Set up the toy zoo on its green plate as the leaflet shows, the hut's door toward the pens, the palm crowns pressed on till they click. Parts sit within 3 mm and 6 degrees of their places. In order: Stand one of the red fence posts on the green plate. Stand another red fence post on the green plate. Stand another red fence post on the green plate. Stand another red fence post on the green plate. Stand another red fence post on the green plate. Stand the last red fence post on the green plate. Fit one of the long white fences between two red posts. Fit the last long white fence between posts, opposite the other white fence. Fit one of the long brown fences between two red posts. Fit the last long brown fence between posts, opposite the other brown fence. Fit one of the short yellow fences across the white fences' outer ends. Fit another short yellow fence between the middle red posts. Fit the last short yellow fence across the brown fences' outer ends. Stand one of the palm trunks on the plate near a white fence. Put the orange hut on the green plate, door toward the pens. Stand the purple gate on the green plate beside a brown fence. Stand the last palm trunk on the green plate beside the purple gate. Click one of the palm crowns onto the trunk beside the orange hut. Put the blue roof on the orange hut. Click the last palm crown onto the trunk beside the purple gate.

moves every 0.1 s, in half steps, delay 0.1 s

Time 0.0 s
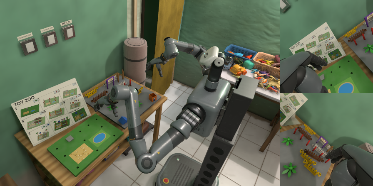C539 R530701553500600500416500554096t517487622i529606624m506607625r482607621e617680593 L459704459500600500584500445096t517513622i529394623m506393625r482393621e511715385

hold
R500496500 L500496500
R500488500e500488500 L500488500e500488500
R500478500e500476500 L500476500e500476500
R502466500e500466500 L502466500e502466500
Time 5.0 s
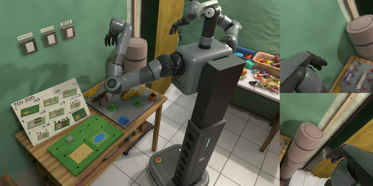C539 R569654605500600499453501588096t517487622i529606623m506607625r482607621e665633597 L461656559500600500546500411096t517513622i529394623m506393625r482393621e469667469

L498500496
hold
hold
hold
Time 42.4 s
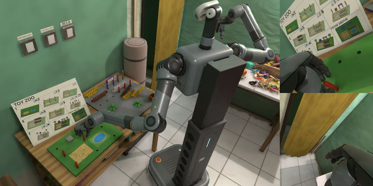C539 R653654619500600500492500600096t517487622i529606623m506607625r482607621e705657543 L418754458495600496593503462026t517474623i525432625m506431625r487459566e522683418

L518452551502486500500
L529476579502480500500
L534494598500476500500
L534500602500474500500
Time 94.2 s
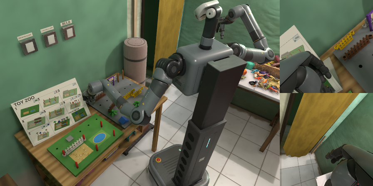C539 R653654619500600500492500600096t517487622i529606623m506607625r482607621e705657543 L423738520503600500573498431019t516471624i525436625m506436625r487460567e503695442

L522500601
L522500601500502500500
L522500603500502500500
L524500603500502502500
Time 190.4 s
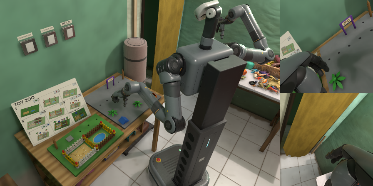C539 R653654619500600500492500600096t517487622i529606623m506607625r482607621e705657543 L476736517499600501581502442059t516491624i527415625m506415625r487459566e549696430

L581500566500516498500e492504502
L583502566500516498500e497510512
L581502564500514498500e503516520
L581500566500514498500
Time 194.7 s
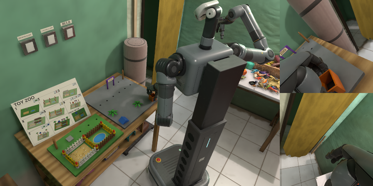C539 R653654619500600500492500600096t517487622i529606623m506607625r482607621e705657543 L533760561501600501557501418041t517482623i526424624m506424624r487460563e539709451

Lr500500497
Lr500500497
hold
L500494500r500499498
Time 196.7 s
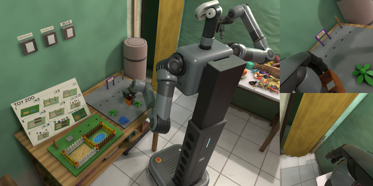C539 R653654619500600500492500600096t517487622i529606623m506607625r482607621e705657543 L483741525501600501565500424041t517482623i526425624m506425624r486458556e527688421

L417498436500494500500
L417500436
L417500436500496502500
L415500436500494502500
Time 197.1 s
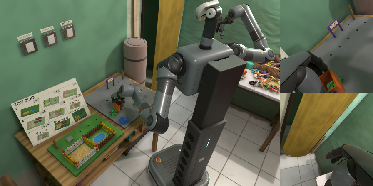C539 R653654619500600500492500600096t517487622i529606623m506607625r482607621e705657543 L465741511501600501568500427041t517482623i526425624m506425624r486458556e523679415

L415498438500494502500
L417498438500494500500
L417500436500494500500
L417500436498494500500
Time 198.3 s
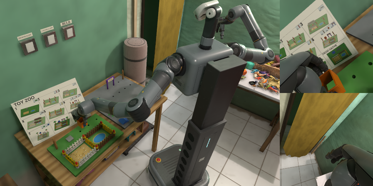C539 R653654619500600500492500600096t517487622i529606623m506607625r482607621e705657543 L409742470500600501576500435041t517482623i526425624m506425624r486457556e498657416

L419506438498496500500
L430522447500496500500
L450548462
L473558479498498502500
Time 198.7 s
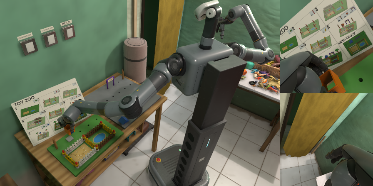C539 R653654619500600500492500600096t517487622i529606623m506607625r482607621e705657543 L394747459501600501578500437041t517482624i526425624m506425624r486457556e491664425

L490546492498498502500
L500526498
hold
L502502500
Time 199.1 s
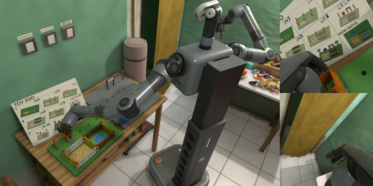C539 R653654619500600500492500600096t517487622i529606623m506607625r482607621e705657543 L393754459500600500578500438041t517482624i526425624m506425624r486457556e489669429

hold
hold
L500508500500502498500
L502516502498502496500
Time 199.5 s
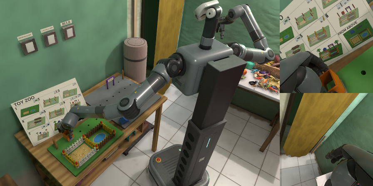C539 R653654619500600500492500600096t517487622i529606623m506607625r482607621e705657543 L393755458501600500578499437041t517482624i526425624m506425624r486457556e489669429

L502520502
L500520502
L500518500
L500514500
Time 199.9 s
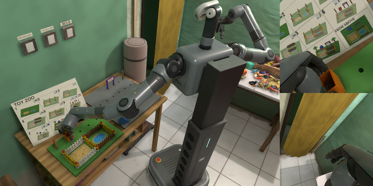C539 R653654619500600500492500600096t517487622i529606623m506607625r482607621e705657543 L393760459502600499578498437041t517482624i526425624m506425624r486457556e488672432

L502508498
hold
L500500500
L500500500500500498500
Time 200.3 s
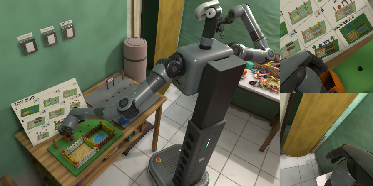C539 R653654619500600500492500600096t517487622i529606623m506607625r482607621e705657543 L393760459502600499578498437041t517482624i526425624m506425624r486457556e488672433

hold
hold
Lt501488498i500506499m500506499
Lt500496500i500502500m500502500
Lt500501500i500499500m500499500
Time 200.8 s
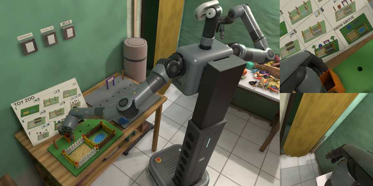C539 R653654619500600500492500600096t517487622i529606623m506607625r482607621e705657543 L393760459503600499578498437042t517483624i526424624m506424624r486457556e488672433

Lt500501500i500499500m500499500
Lt500501500i500498500m500498500
Lt500502500i500498500m500498500
Lt500506500i501494500m500494500r500501502
Lm500495500r500501505
Lt500503500r500501505
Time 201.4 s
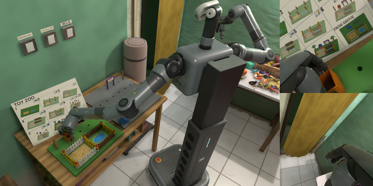C539 R653654619500600500492500600096t517487622i529606623m506607625r482607621e705657543 L393760459503600499578497437052t517488624i527419624m506419624r486457557e488672433

Li500499500r500501505
L500498500r500501505
L500486500r500501504
L500474500r500501503
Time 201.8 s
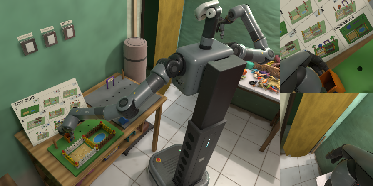C539 R653654619500600500492500600096t517487622i529606623m506607625r482607621e705657543 L393760459503600499578497437056t517489624i527417624m506417624r487459564e488672432

L500468500
L500470500
L500480500
hold
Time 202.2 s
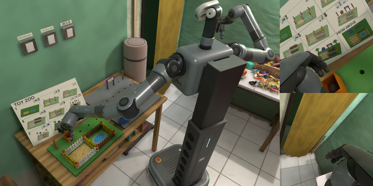C539 R653654619500600500492500600096t517487622i529606623m506607625r482607621e705657543 L393753459502600499578498437056t517489624i527417624m506417624r487460566e489668429

hold
hold
L500488500t500495500i499506500m500505500
L500470502t500489500i499511500m500511500
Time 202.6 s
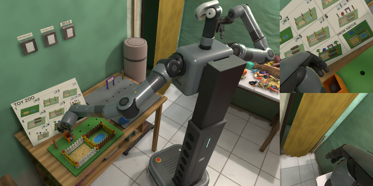C539 R653654619500600500492500600096t517487622i529606623m506607625r482607621e705657543 L393752459503600499578497437054t517489624i527418624m506418624r487460566e489668429

L504446508t500488500i499512500m500512500e501458476
L509432518t500490500i499506500m500507500
L524442547t500497499m500501500
L539464576500502502500t500501500i500501500m500502500
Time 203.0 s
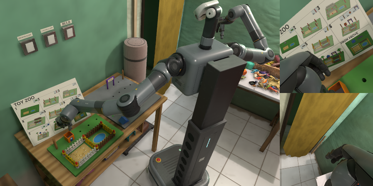C539 R653654618500600500492500600096t517487622i529606623m506607625r482607621e705657543 L395740464502600499578498437031t517476624i526429625m506429624r487460566e490658423

L544484590t500501500i500500501m500501500
L546496594t500494499i500503499m500503499r500500499
L546500594502500500500t500498500i500502500m500502500r500500501
L548502594t500497500i500503500m500501500
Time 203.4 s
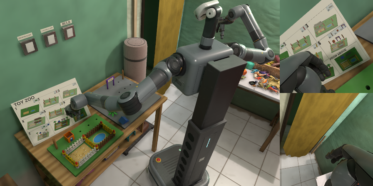C539 R653654619500600500492500600096t517487622i529606623m506607625r482607621e705657543 L406738484501600499577498436026t517474623i526431624m506431624r487460566e491655421

L548502594t501493499i500504500m500503500r500500498
L548500594t500499500i500501500m500501500r500500499
L548500594500500502500t500502500i500499500r500500501
L546500594m500499501r500500502
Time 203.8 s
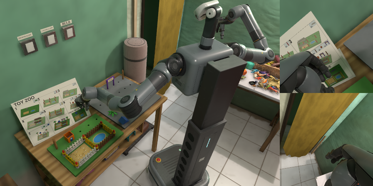C539 R653654619500600500492500600096t517487622i529606623m506607625r482607621e705657543 L417738504501600499577499436023t517472623i525433625m506433624r487460566e491663424

L544500594502500502500r500500501
L542500596m500499500
L540500598
L536500600
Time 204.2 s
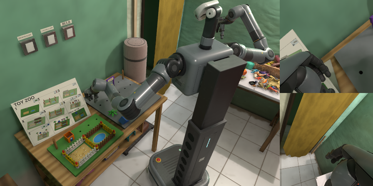C539 R653654619500600500492500600096t517487622i529606623m506607625r482607621e705657543 L426738525500600500577500436026t517475623i525432625m506432624r487460567e489673433

L534500600
L530500599
L528500599
L526498601
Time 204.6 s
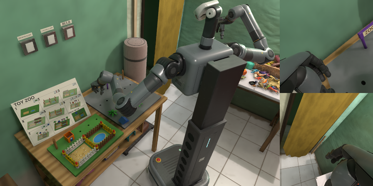C539 R653654619500600500492500600096t517487622i529606623m506607625r482607621e705657543 L433738547500600500577500436026t517475623i525432625m506432624r487460567e485682448

L524500603
L522500603
L522500601
L522500601
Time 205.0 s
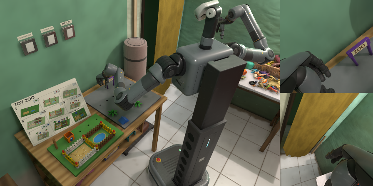C539 R653654619500600500492500600096t517487622i529606623m506607625r482607621e705657543 L438738570500600500577500436026t517475623i525432625m506432624r487460567e483688467

L522500603
L522498601
L520498595
L518502583e507494576
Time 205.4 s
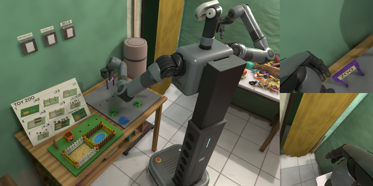C539 R653654619500600500492500600096t517487622i529606623m506607625r482607621e705657543 L443738592500600500577500436026t517475623i525432625m506432624r487460567e484690488

L512510555
L505516524
L502512506
hold
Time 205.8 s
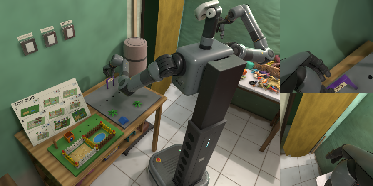C539 R653654619500600500492500600096t517487622i529606623m506607625r482607621e705657543 L445740600500600500577500436026t517475623i525432625m506432624r487460567e485689496

hold
hold
L500508500502500502500t500498500i500503500m500502500
L500516502i500502500m500501500
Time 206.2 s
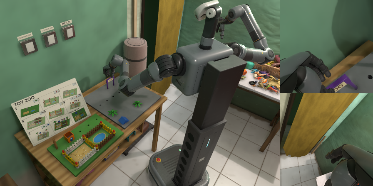C539 R653654619500600500492500600096t517487622i529606623m506607625r482607621e705657543 L445741600499600501577501436026t517474623i525432625m506432624r487460567e485690495

L500526500t500493499i500504499m500503499r500500498
L500532500t500501500i500501500m500501500r500500499
L500530500t500496499i500503499m500503499
L500520500t500501501i500499501m500500501r500500501
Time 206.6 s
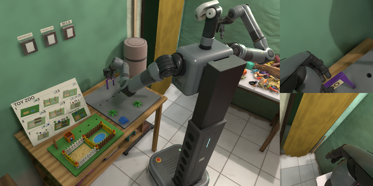C539 R653654619500600500492500600096t517487622i529606623m506607625r482607621e705657543 L445747600499600501577501436018t517471623i525436624m506435624r487460566e487691496

L500510500502500500500t500497500i500501500m500501500
Lt501493498i500503499m500503499r500500498
Lt500502500i500499500m500499500r500500501
Lm500499501r500500501
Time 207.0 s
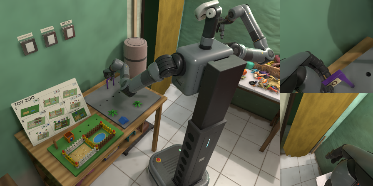C539 R653654619500600500492500600096t517487622i529606623m506607625r482607621e705657543 L445748600499600502577502436014t518467622i525437624m506436624r487460565e487691496

Lm500498501
hold
hold
Lt500498501i500503500m500503500
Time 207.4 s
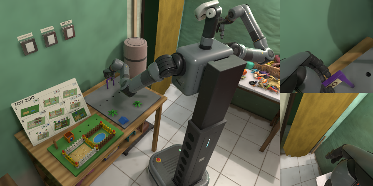C539 R653654619500600500492500600096t517487622i529606623m506607625r482607621e705657543 L445748600499600502577502436021t517472623i525434625m506435625r487460567e487691496

Lt500496500i500505500m500505500
Lt500495500i500505500m500505500
Lt500495500i499505500m500505500
Lt500496500i499505500m500505500
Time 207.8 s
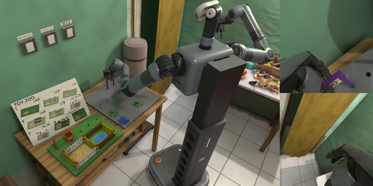C539 R653654619500600500492500600096t517487622i529606623m506607625r482607621e705657543 L445748600499600502577502436012t517468624i525440625m506440625r487460567e487691496

Lt500501500i499506500m500501500
Lt500495499i500503499m500502499
Lt501486496i500505498m500505497r500500497
Lt502478492i499507496m500509495
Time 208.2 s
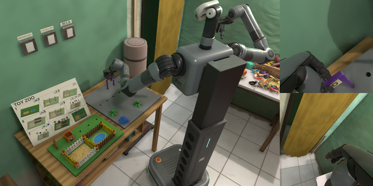C539 R653654619500600500492500600096t517487622i529606623m506607625r482607621e705657543 L445748600499600502577502436009t516467624i524442625m506442625r487460566e487691496

Lt503479492i499509496r500500497
Lt503479493i499511496m500510496r500500497
Lr500500497
Lr500500497
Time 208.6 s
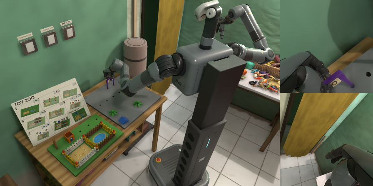C539 R653654619500600500492500600096t517487622i529606623m506607625r482607621e705657543 L445748600499600502577502436007t517466623i525441625m506442624r487460562e487691496

Lr500500497
hold
L500496500r500499497
L500484500
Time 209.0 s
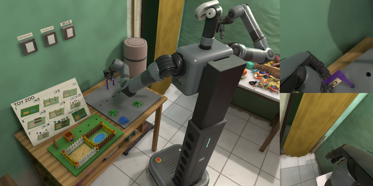C539 R653654619500600500492500600096t517487622i529606623m506607625r482607621e705657543 L445748600499600502577502436007t517466624i525441625m506442625r487459559e487691496

L500472496
L499458478r500499499
L496454454
L493470424
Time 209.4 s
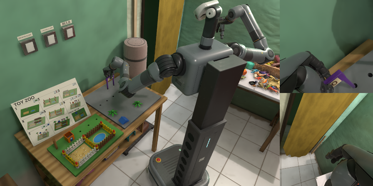C539 R653654619500600500492500600096t517487622i529606623m506607625r482607621e705657543 L445740595499600502577502436007t517466624i525441625m506442625r487458557e485691490

L490490401
L489500391498498498500e490490397
L489500391
L489500393498500500500
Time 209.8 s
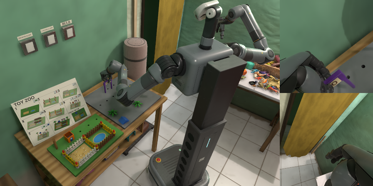C539 R653654619500600500492500600096t517487622i529606623m506607625r482607621e705657543 L442739573500600502578501437007t517465624i525441625m506442625r487458557e483689468

L487500393
L483500393
L481500395
L476500397
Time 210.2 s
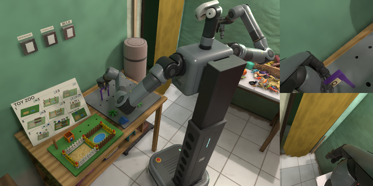C539 R653654619500600500492500600096t517487622i529606623m506607625r482607621e705657543 L438738547499600501577502437007t517466624i525441625m506442625r487458557e486683447

L472500397
L468500399
L464500400e519450437
L462500400e518450445
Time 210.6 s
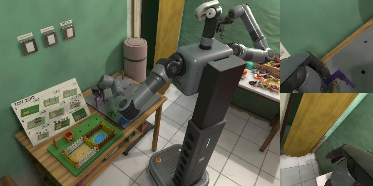C539 R653654619500600500492500600096t517487622i529606623m506607625r482607621e705657543 L431738527499600501577501437007t517465624i525441625m506442625r487458557e490674432

L460500400498500502500e520454451
L458500400e520458457
L458500400500500502500e516454463
L460500402
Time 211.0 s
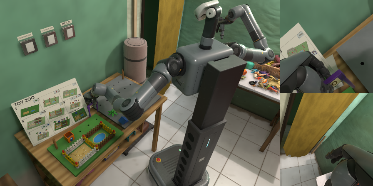C539 R653654619500600500492500600096t517487622i529606623m506607625r482607621e705657543 L421739503498600501577502437007t517465624i525441625m506442625r487458557e494663422

L460500402
L462500408
L467500421
L476504447500498502500
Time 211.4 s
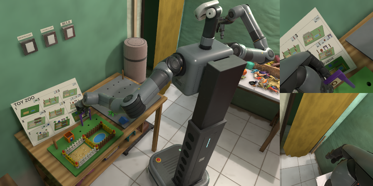C539 R653654619500600500492500600096t517487622i529606623m506607625r482607621e705657543 L414739486498600501577502437007t517465624i525441625m506442625r487458557e495653418

L487506469
L495504486
hold
hold
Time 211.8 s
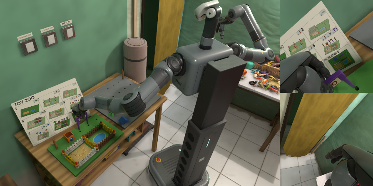C539 R653654619500600500492500600096t517487622i529606623m506607625r482607621e705657543 L412740482497600501578503437007t517465624i525441625m506442625r487458557e495652417

hold
hold
L502510504500502498500
L502518504500504498500
L500522502498504498500
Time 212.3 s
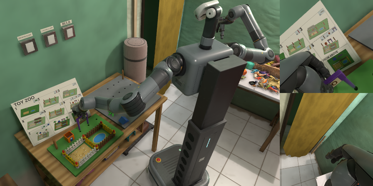C539 R653654619500600500492500600096t517487622i529606623m506607625r482607621e705657543 L412742482498600501577502436007t517465624i525441625m506442625r487458557e494652418

L500524502
L502524502500502500500
L502520500
L500516498
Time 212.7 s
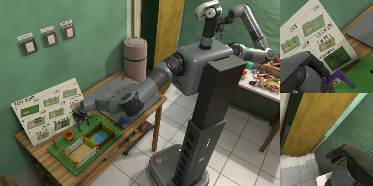C539 R653654619500600500492500600096t517487622i529606623m506607625r482607621e705657543 L412747482498600501576502435007t517466624i525441625m506442625r487458557e493655420

L500514498
L500508500
hold
hold
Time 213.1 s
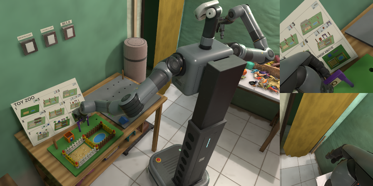C539 R653654619500600500492500600096t517487622i529606623m506607625r482607621e705657543 L412748482498600501576502435007t517465624i525441625m506442625r487458557e493656420

L500502500t502485495i499509497m500508497r500499500
Lt501495499i500503499m500503499r500499500
Lt500501500i500499500m500499500r500501500
Lt500501500r500501500
Lt500501500i500498500m500498500
Lt500502500i500497500m500497500
Lt500505500i501494500m500494500r500500502
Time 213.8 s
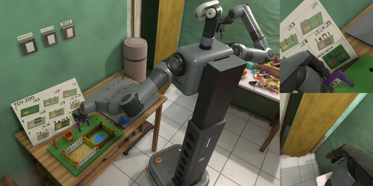C539 R653654619500600500492500600096t517487622i529606623m506607625r482607621e705657543 L412749482498600501576502435012t517468624i525439625m506440625r487458557e493656420

Lt500509500i501491500m500491500r500501505
Lt500507500r500501505
Lt500504500i500496500r500501506
Lr500501505
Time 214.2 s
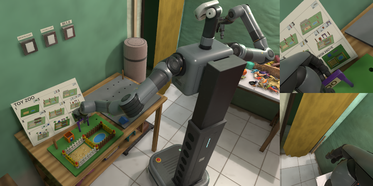C539 R653654619500600500492500600096t517487622i529606623m506607625r482607621e705657543 L412749482498600501576502435029t517476624i526430625m506430625r487459562e493656420

hold
L500498500r500500502
L500486500
L502470502
